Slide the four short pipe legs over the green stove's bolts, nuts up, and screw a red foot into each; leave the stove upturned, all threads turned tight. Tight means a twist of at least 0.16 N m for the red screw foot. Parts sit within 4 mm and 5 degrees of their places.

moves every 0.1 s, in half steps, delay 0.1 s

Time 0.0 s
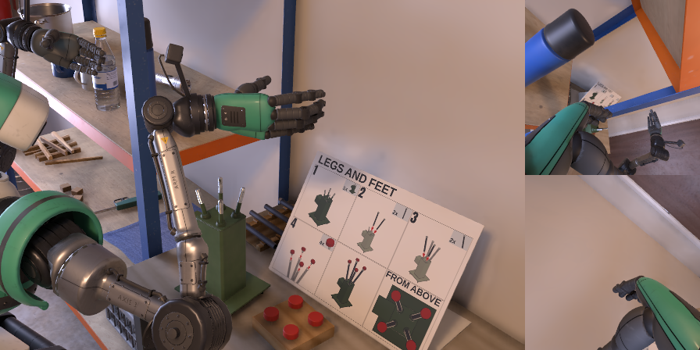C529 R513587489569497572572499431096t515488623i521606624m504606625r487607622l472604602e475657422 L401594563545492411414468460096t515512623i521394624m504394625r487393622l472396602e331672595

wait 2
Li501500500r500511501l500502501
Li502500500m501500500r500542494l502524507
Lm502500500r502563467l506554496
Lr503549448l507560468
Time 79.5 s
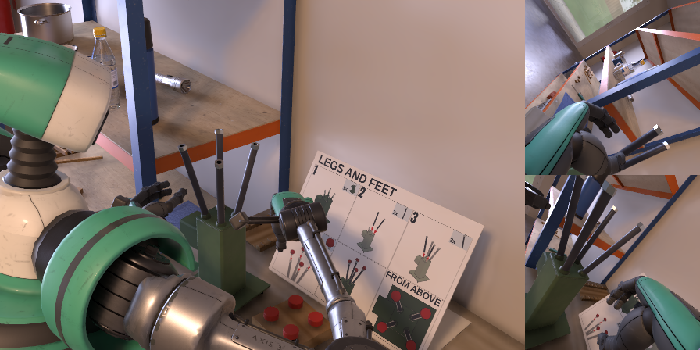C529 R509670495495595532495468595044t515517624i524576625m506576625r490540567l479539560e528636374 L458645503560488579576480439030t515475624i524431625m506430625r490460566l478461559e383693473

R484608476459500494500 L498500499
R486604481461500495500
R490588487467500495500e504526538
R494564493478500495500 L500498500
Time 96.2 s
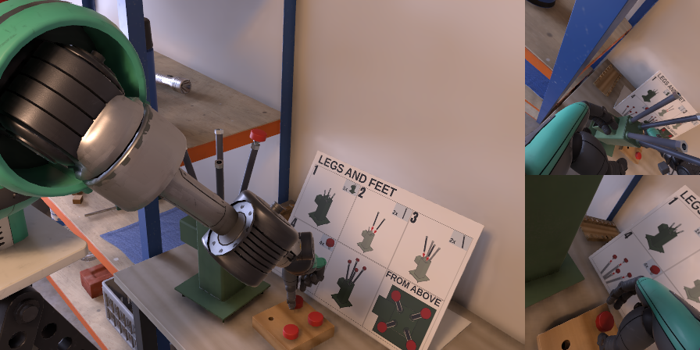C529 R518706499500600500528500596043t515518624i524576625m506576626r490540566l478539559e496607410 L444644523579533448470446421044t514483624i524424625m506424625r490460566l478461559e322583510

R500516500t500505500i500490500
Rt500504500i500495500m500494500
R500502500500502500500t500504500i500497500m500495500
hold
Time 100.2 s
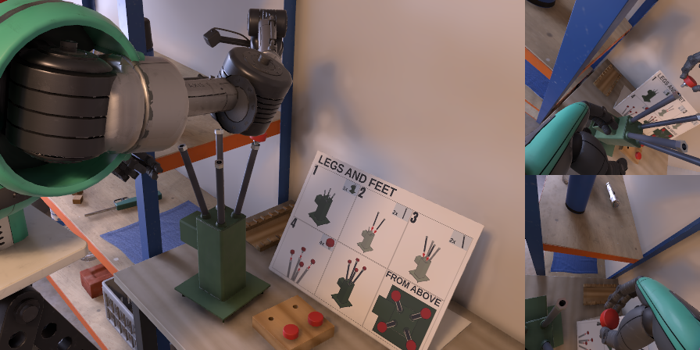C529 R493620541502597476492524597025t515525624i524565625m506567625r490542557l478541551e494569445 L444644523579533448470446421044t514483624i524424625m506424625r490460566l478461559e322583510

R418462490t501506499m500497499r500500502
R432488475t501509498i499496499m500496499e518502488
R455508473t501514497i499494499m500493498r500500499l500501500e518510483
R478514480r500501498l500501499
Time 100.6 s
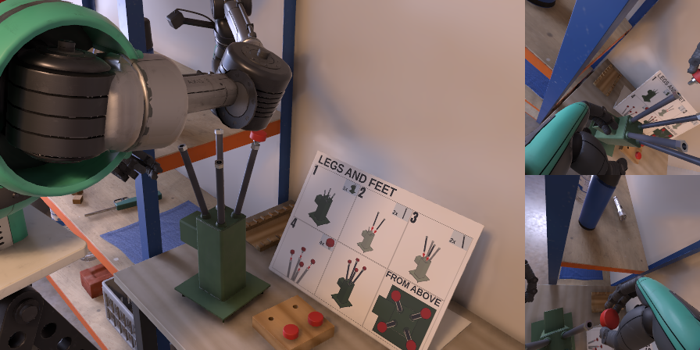C529 R479615538502597477492524597024t515526624i524565625m506567625r490542558l478541553e497569443 L444644523579533448470447421044t514483624i524424625m506424625r490460566l478461559e322583510

R493514491
Rt501510498m500494498l500500499
Rt501507499i499496499m500495499r500500499
Rt501505499i499497499m500496499
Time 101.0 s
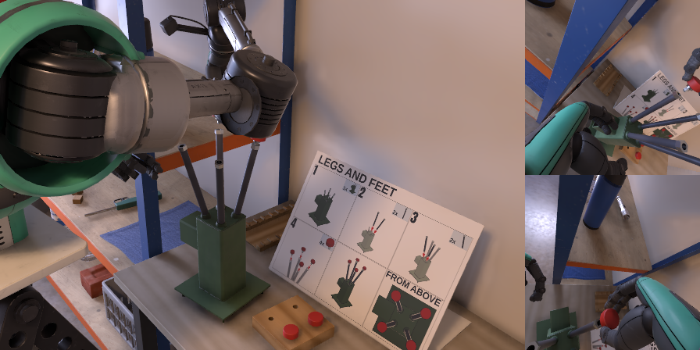C529 R478617536502597476492524597025t515526624i524565626m506567626r490543557l478541552e498571442 L444644523579533448470446421044t514483624i524424625m506424625r490460566l478461559e322583510

Rt501504499i499498499m500497499r500499501l501500501
Rt500503499i500499499m500498499r500499503l501499502
R499504497499500502500i500499500r500499504l501499503
R499510497t500506499i500498500r500499503l501499503
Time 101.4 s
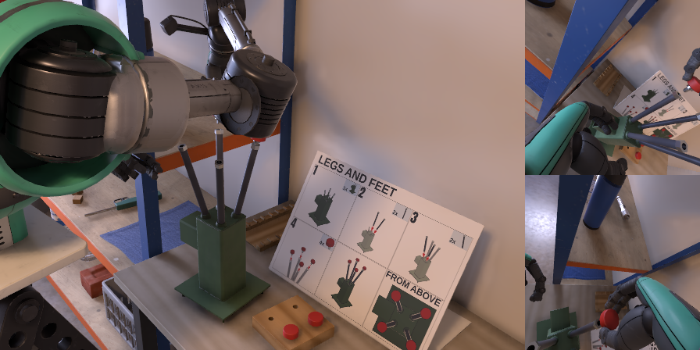C529 R478617536501597476492524597026t515525624i524565625m506567626r490542559l479540554e497571442 L444644523579533448470447421044t514483624i524424625m506424625r490460566l478461559e322583510

R500516496t501510498i499496499m500495498r500500501l500500501
R500518494499500502500t501513497i499494498m500494498r500501498l500501499
R500516494t501511497l500501498
R501510496t501511498i499495499r500501497l500501498
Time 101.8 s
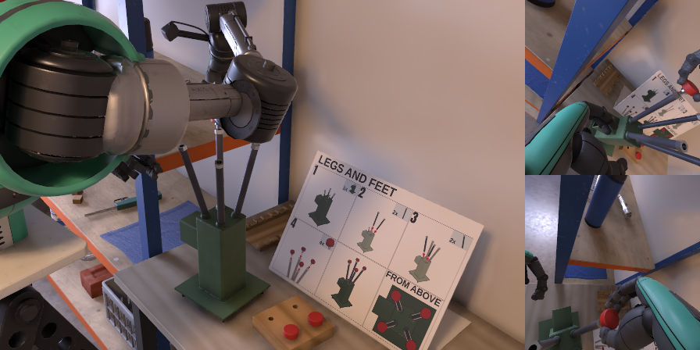C529 R478621535500597476491524597024t515526624i524565625m507566625r490542559l478541554e498573441 L444644523579533448470446421044t514483624i524424625m506424625r490460566l478461559e322583510

Rl500501498
Rr500501498
R498502499t501510498i499496499l500500499
Rt500507498i499497499m499496499
Rt500505499i500498499m499497499r500499500
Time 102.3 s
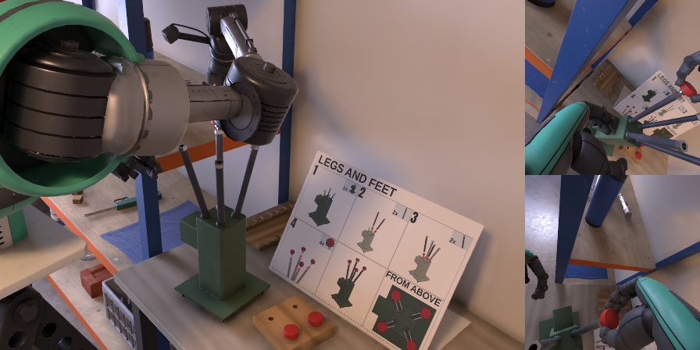C529 R478621535500597476491524597025t515526624i524565625m506566625r490543556l478542551e498573441 L444644523579533448470447421044t514483624i524424625m506424625r490460566l478461559e322583510

Rt500503500i500499500m500498500
Rt500501500i500500501m501500500r500501500
Rt501500500i500501500m501501500r500501500
Rt500499500i500502500m500502500
Rt500498500i500502500m500502500
Rt500497500i500503500m500503500
R500498500t500496500i500506500m500504500r500498503l500500502
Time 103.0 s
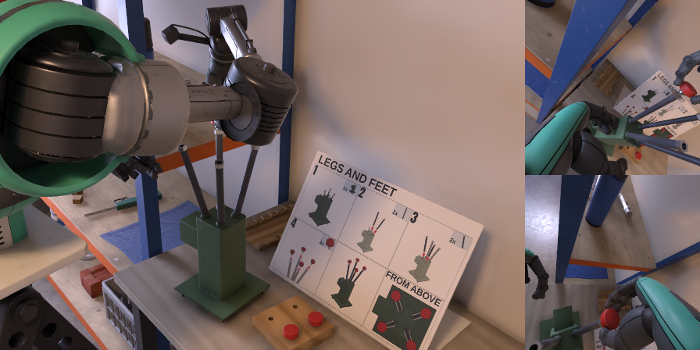C529 R478622535500597476491524597030t515523625i524567626m506569626r490543557l478542551e498573441 L444644523579533448470446421044t514483624i524424625m506424625r490460566l478461559e322583510

Rt500498500r500499504l500499503
Rr500498506
Rr499500504l501498505
Rr499500503l501499504
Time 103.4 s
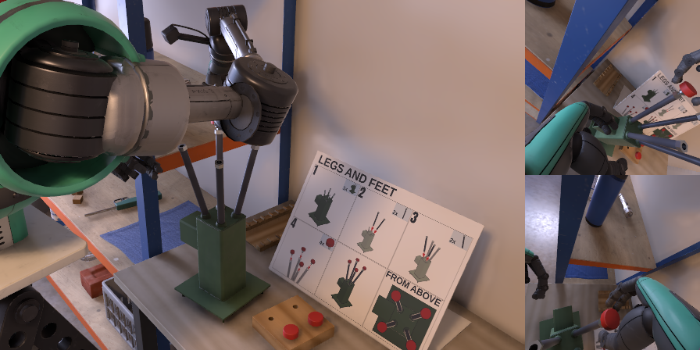C529 R478621535500597476491524597037t515521625i524573626m506573626r490542561l478541554e498573441 L444644523579533448470446421044t514483624i524424625m506424625r490460566l478461559e322583510

R500498500r500500502l500500503
R499492502m500501500l500500502
R500480504r500499501
R499462504r500499501
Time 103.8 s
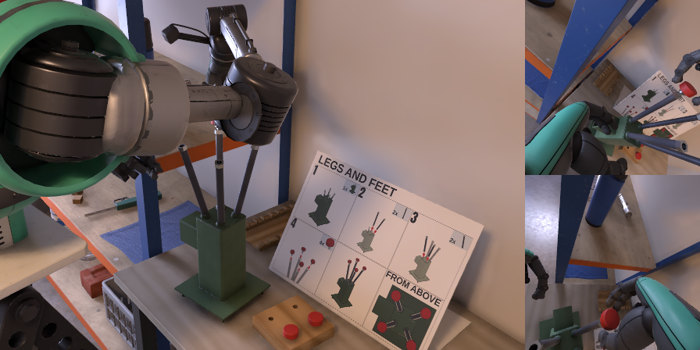C529 R478620535500597476491524597037t515521625i524573626m506573626r490541564l478539559e498572442 L444644523579533448470446421044t514483624i524424625m506424625r490460566l478461559e322583510

R494442500501502498500r500499501l501500501
R488434482503502497500t500497500i500503500m500503500
R487438458503502497500r500500501
R494462431504502495500
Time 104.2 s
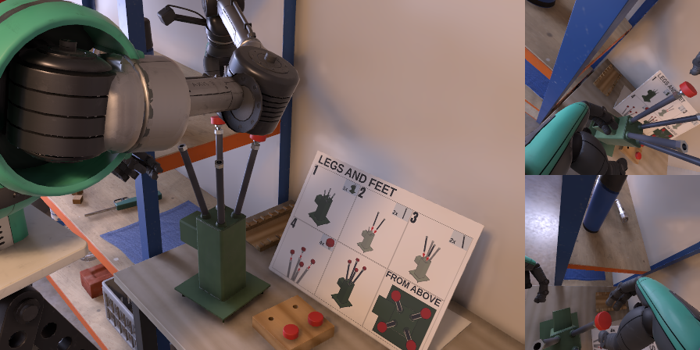C529 R476610534501597477493523597040t515519625i524575626m506575626r490540566l479539560e501569439 L444644523579533448470446421044t514483624i524424625m506424625r490460566l478461559e322583510

R505496412504502495500
R520530402504504495500e558526416
R530554404501504496500e553528407
R536568411501504496500
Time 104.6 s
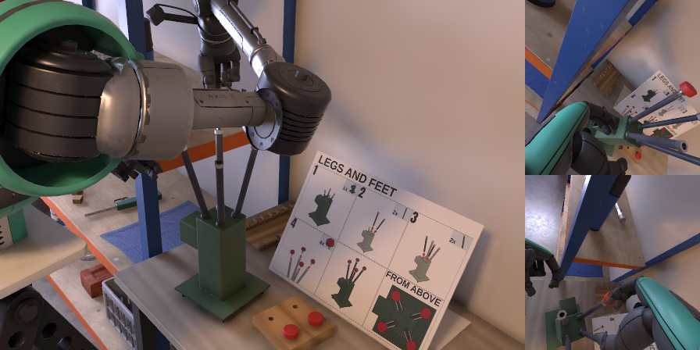C529 R478610517504598481496519598043t515518625i524576626m506576626r490540566l479539560e512573424 L444644523579533448470447421044t514483624i524424625m506424625r490460566l478461559e322583510

R538578416503506497500
R540584423505508498500
R540586428505508498500
R542588433505508498500
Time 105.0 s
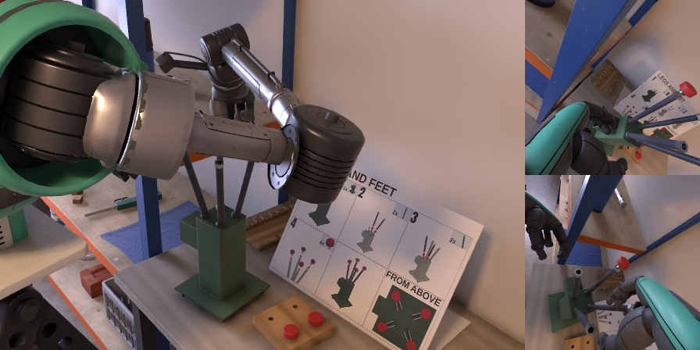C529 R486625501505599484500516599043t515518625i524576626m506576626r490540566l479539560e517580404 L444644523579533448470446421044t514483624i524424625m506424625r490460566l478461559e322583510

R543592436504508500500
R544596440504510500500
R543596446506512500500e498514430
R544598451506514500500
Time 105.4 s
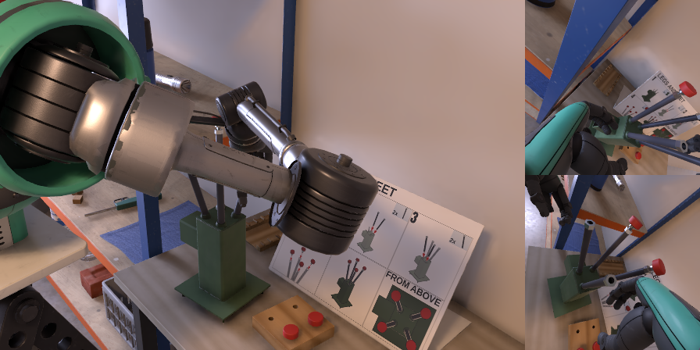C529 R494644488505599487507512599043t515518625i524576626m506576626r490540566l479539560e518584389 L444644523579533448470447421044t514483624i524424625m506424625r490460566l478461559e322583510

R545600453508514501500
R542602459508516501500
R543602463508516501500
R544606472508518501500
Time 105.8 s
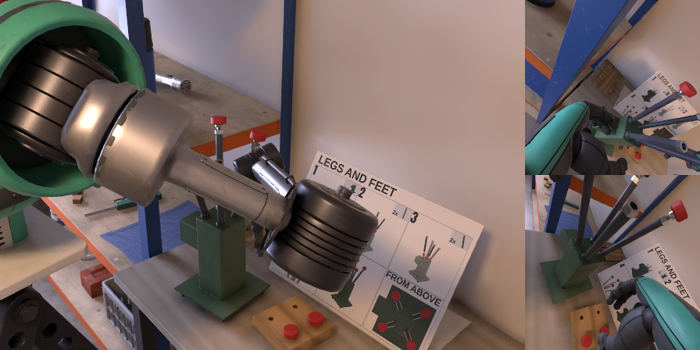C529 R503664480503600492517507598043t515518625i524576626m506576626r490540566l479539560e515589380 L444644523579533448470447421044t514483624i524424625m506424625r490460566l478461559e322583510

R543608479508518501500
R539606488508518501500
R537600493508518501500
R530584499507516503500e474536522
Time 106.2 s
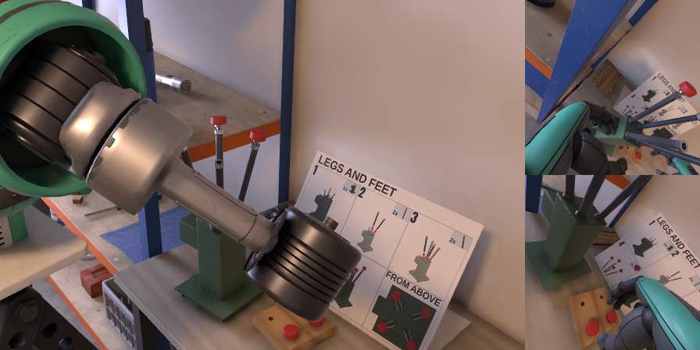C529 R511686476501600497529503596043t515518625i524576626m506576626r490540566l479539560e509597380 L444644523579533448470447421044t514483624i524424625m506424625r490460566l478461559e322583510

R521560502506512502500
R513532505
R506514502
hold
